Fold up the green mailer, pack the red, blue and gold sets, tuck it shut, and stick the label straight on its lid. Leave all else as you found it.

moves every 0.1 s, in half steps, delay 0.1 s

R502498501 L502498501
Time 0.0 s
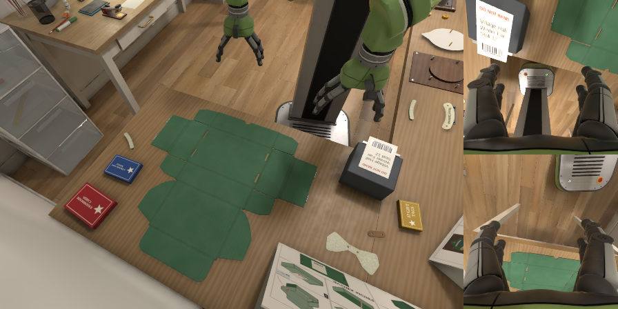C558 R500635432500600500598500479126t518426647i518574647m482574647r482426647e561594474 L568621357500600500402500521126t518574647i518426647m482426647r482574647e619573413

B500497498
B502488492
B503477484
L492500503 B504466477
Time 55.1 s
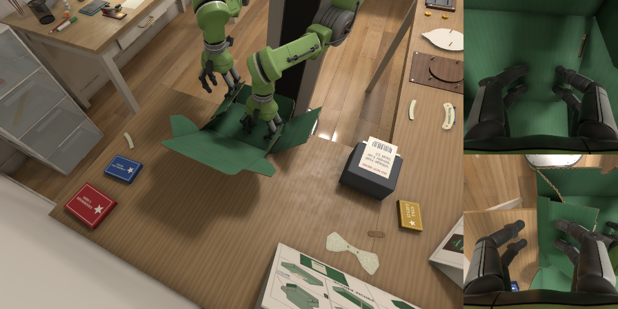C558 R483640399500600501589500454047t519467646i518530646m482530646r482467647e498598471 L515662373500600499590500456041t519530646i518473645m482470645r482529645e570607427

R491424485494500504500i500504500m500504501e498444490 Le505506504
R479430472491500505500m500501500e494448484 Le505508504
R467446454486500507500i500503500e493470475
R462460445483500510500m500499500e489488474
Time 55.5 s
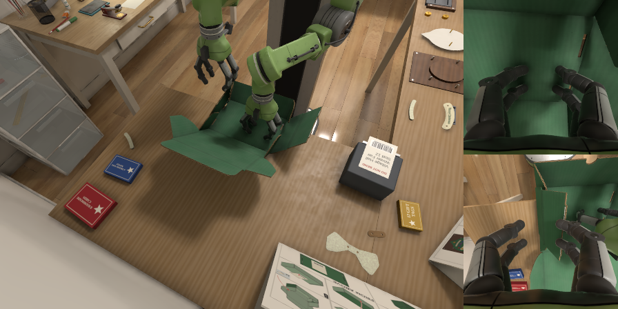C558 R481626395498600496587500451050t519467646i518533646m482534647r482467647e497589468 L515662373499600499590500456041t519530645i518473645m482470645r482529645e569607427

R473478465488500508500i500499500m500499500
Ri500499500
hold
R502500501
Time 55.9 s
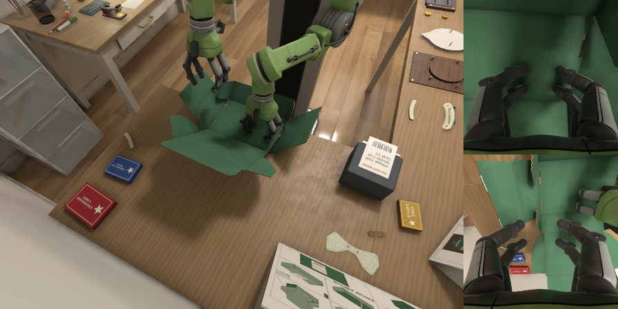C558 R476620388493599488587500451051t519467646i518534646m482534646r482467647e496587464 L515662373500600499590500456041t519530645i518473645m482470645r482529645e570608427

hold
R501500498
R497516497t500505500i500495500m500495500r500506499
R490546492500498500500
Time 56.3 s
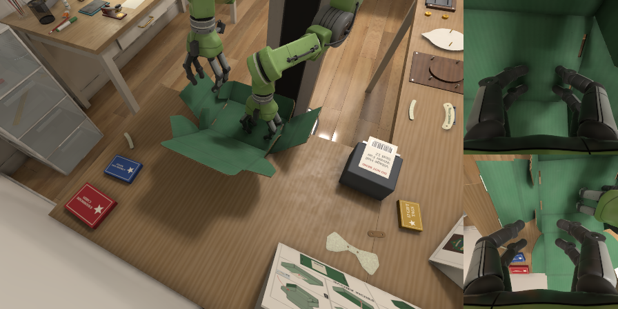C558 R476621387493599488587500451050t519467646i518533646m482533646r482467647e496587465 L515662373500600499590500456041t519530645i518473645m482470645r482529645e569608427

R485566489500496500500i500495500m500495500r500506500
R485572489t500505500i500495500m500495500r500505500
R488574493498498499500i500495500m500495500r500504500
R492574499i500496499m500496499r500504499
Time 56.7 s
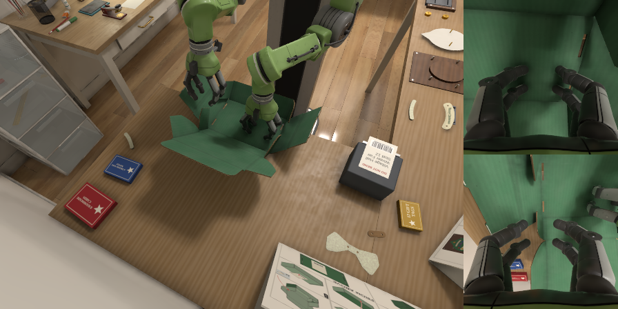C558 R473635385493599489588500453038t519474646i518527647m482527646r482474647e495593464 L515662373500600499590500456041t519530645i518473645m482470645r482529645e569608427

R497562501t500510497i500485496m500485496r500515496
R499538502t500502500i500497500m500497500r500503500
R500518500t500508498i500489497m500490497r500510497
Rt500495502i500506502m500506502r500493502
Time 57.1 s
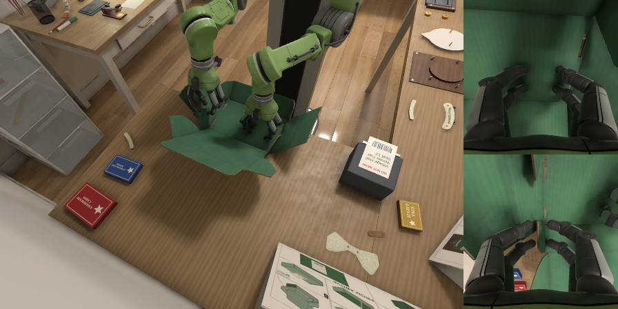C558 R472646385494599488588500453023t519480645i518519645m482518645r482482645e495598466 L515662373500600499590500456041t519530645i518473645m482470645r482529645e569608427

R502502501
hold
hold
hold
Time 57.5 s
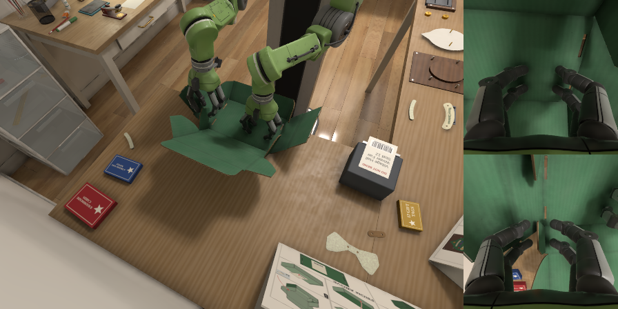C558 R472647385494599488588500453031t519476647i518523646m482523646r482477646e495599466 L515662373500600499590500456041t519530645i518473645m482470645r482529645e569608427

Rt500491500i500510500m500493501r500507500
Ri500509500m500490498r500510498
Rm500489498r500510498
Rm500489497r500511498
Rm500490498r500510498
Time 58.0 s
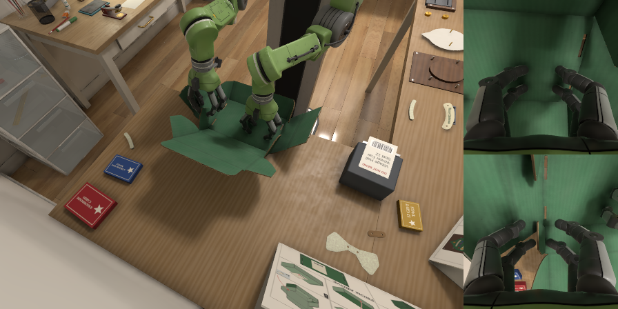C558 R472647385494599488588500453048t519468647i518531646m482515645r482485645e495599466 L515662373500600499590500456041t519530645i518473645m482470645r482529645e569608427

Rm500490498r500509498
Rm500491497r500509497
Rm500490496r500510496
Rm500488495r500511496
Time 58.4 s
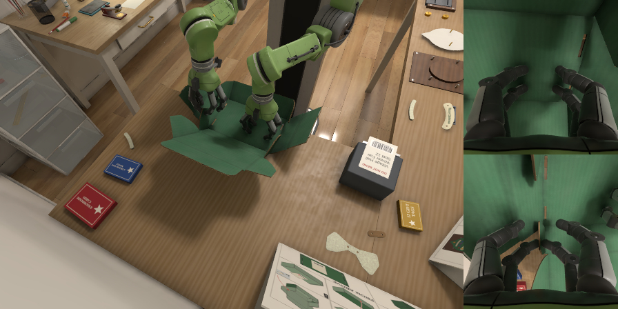C558 R472647385494599488588500453049t519467647i518532646m482507644r482492644e495599466 L515662373500600499590500456041t519530645i518473645m482470645r482528645e569608427

Rm500488494r500512495
Rm500488494r500513494
Rm500488494
R502500501
R509502510
R518504520
R521506522
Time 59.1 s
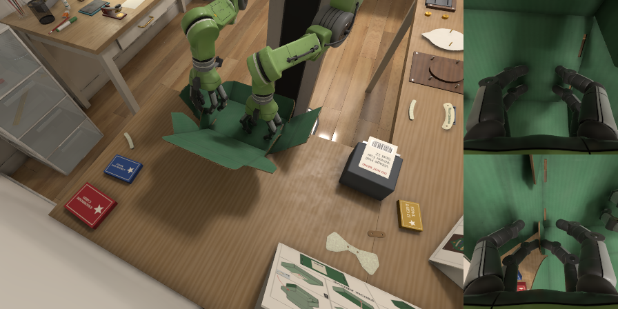C558 R473647387494599488589500453049t519467647i518532646m482507644r482492644e496599467 L515662373500600499590500456041t519530645i518473645m482470645r482529645e569608427

R521510522
R519512521
R519514521
R516518520
